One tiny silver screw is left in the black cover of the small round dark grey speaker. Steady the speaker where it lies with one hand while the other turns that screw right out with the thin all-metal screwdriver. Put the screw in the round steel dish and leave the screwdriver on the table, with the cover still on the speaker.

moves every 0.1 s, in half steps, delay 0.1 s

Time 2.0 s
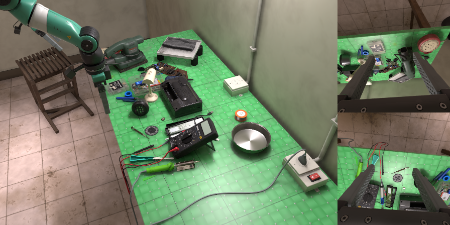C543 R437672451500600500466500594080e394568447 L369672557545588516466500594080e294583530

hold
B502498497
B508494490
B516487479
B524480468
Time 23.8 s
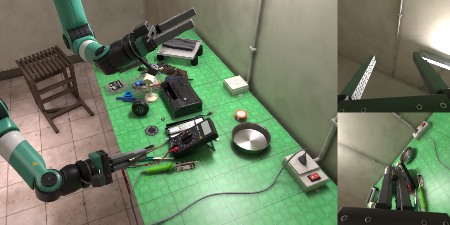C543 R476659384582522553504590457005e384618386 L514585423594465503508530595080e424617470

R471474510533504521500 L483692508413490595500
R471474510534504523500 L451704483423490600500
R473476510532504524500 L420702461434490602500
R473476510532504524500 L387692447446492605500
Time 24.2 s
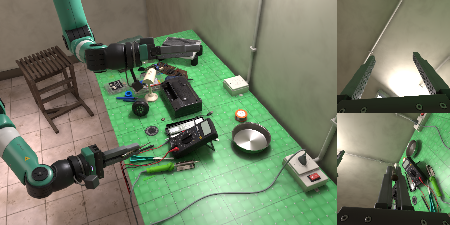C543 R471655386581522555491596474005e380617389 L512616424597520513477568570080e424617467

R473478512530504524500 L364670441458496603500
R473480510527504522500 L344646441470500599500
R477482509523502519500 L349614449478504588500
R483488507518502516500 L373578462488506568500
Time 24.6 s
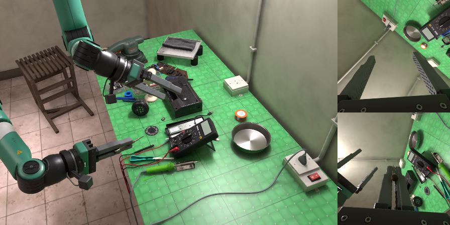C543 R467652388579524557478597490005e377617392 L490643416571570505439558553080e424617465

R490492503 L412546476492504546500
R494496503507500505500 L452524487
L479510495498502512500
hold
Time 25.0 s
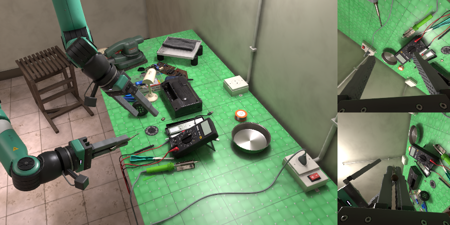C543 R465650388578524558473596497005e377617393 L477651412552585500427544552080e424616464

hold
L500500500500500500500
hold
B498503508
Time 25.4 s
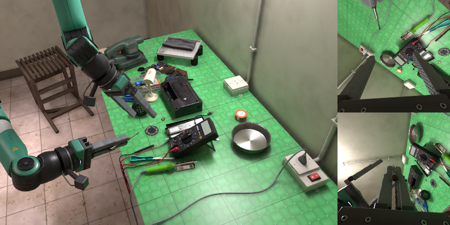C543 R465650388578524558472596497005e377617393 L476651412550587500426543553080e424616464

B494509523
B489515541
B485520555
B483523564
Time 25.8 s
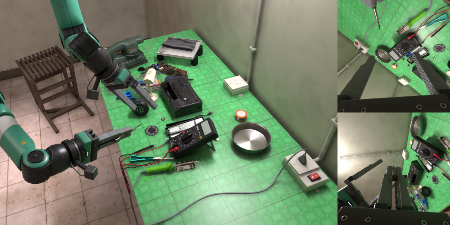C543 R467650399573524564473596495005e378617395 L476651423550586504422543546080e421616469

B483524566
B483523563
B485520555
B489515542
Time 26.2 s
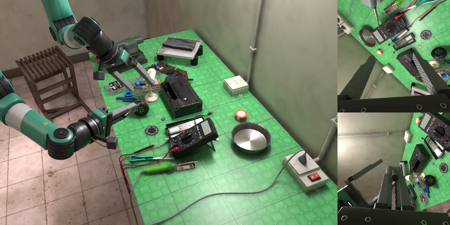C543 R467650426558524578474596489005e382617405 L471651451548586514414543529080e407616486

B494509525
B498504511
B499506514
B497512529
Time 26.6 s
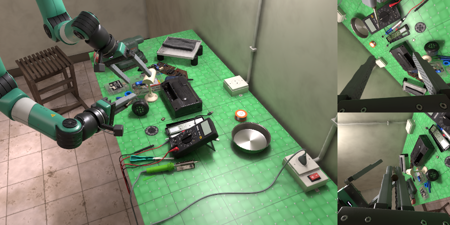C543 R467650433553524581475596488005e383617407 L469651458547586517413543524080e403616490

R501500504 B494520546
B493526559
B492529566
B492529567
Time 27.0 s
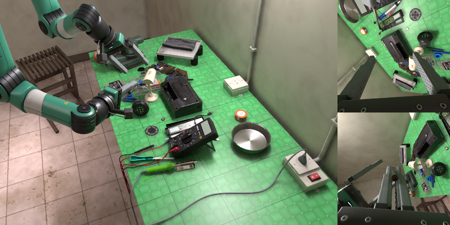C543 R466650456539524589477596484005e387617416 L464651481544586525410543509080e393616501

B492526562
B493522552
B495516537
B498508520
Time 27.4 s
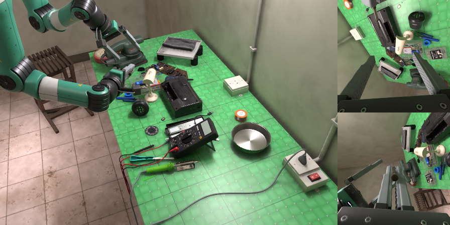C543 R461650477525524594480596481005e389617425 L455651501539586531410543495080e382616510

hold
hold
hold
hold
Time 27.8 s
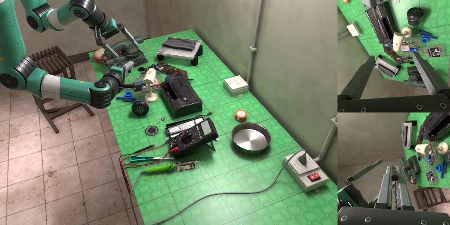C543 R461650477524524594480596480005e390617425 L454651502539586532410543494080e381616510

hold
R500502500 L500502500
R500510500e500510500 L500510500e500510500
R500520500e500520500 L500520500e500520500
R500532500e500534500 L500532500e500534500
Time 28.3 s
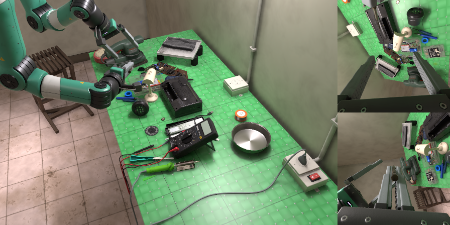C543 R461652478524524594480596480005e390618425 L454652502539586532410543494080e381618510

R500544500e500544500 L500544500e500544500
R500554500e502552500 L500556500e498552500
R500566500e504556499 L500566500e496556503
R500566500e504556499 L500566500e496556503
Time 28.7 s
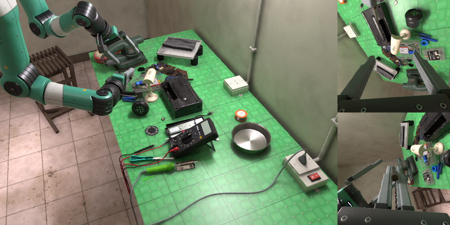C543 R461659478524524594480596480005e390623425 L454659502539586532410543494080e381623510

R500562500e502556500 L500562500e498556502
R500556500e500556500 L500556500e498556500
R500556500e500556500 L500556500e500556500
R500554500e500556500 L500554500e500556500
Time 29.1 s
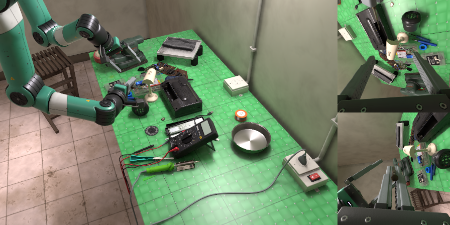C543 R461670478524524594480596480005e390635425 L454671502539586532410543494080e381634510

R500554500e500556500 L500554500e500556500
R500556500e500556500 L500556500e500556500
R500556500e500556500 L500554500e500556500
R500556500e500556500 L500556500e500556500
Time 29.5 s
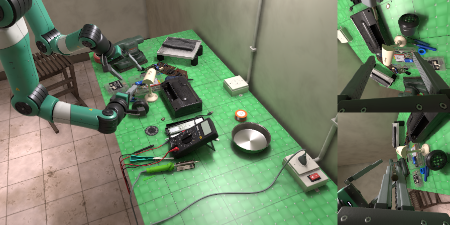C543 R461679478524524594480596480005e390644425 L454680502539586532410543494080e381643510

R500554500e500556500 L500554500e500556500
R500556500e500556500 L500556500e500556500
R500554500e500556500 L500554500e500556500
R500554500e500556500 L500556500e500556500
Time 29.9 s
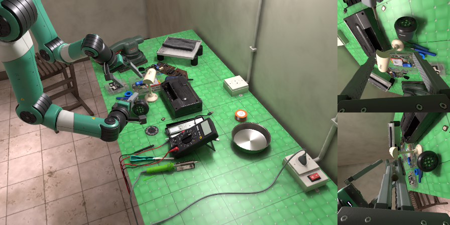C543 R461688478524524594480596480005e390653425 L454689502539586532410543494080e381652510

R500554500e500556500 L500554500e500556500
R500554500e500556500 L500554500e500556500
R500556500e500556500 L500556500e500556500
R500556500e500556500 L500556500e500556500
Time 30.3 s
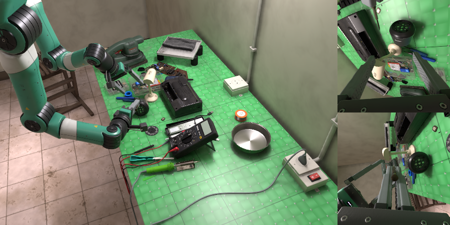C543 R461697478524524594480596480005e390662425 L454698502539586532410543494080e381661510

R500556500e500556500 L500556500e500556500
R500556500e500556500 L500556500e500556500
R500556500e500556500 L500556500e500556500
R500552500e498556500 L500552500e502556500
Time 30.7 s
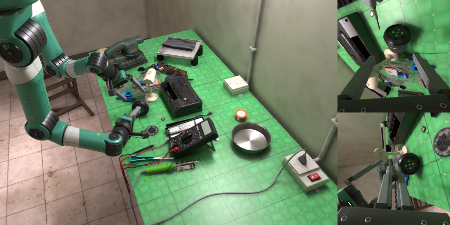C543 R461705478524524594480596480005e390668425 L454706502539586532410543494080e381668510

R500542500e496556501 L500542500e504556497
R500532500e496544501 L500530500e504544497
L500518500
hold
